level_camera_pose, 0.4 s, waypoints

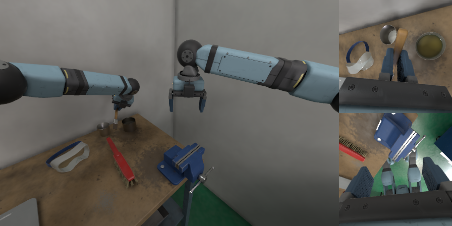R 60 234 429, 0 100 0, 100 0 -3, 94. L -283 357 657, -61 75 26, 77 48 41, 12. Camera 549, 0 52 86, 100 0 0
R515559357500600500600500497094 L429589414439575526577548541012

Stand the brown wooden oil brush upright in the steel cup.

L413584415426554540562533571000
